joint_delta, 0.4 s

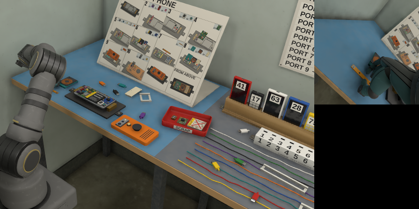R joints -12 44 50 87 -71 58 86, 461 348 -2, -9 1 -100, 100 -1 -9, 9, tips 14 24 90, 15 55 91, 5 37 61. Torso joints 404. Base. Camera -326 -687 804, 69 45 -56, 58 -81 7

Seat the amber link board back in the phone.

R500501500500500500500494t500505501i500497501m500500501 B500500500
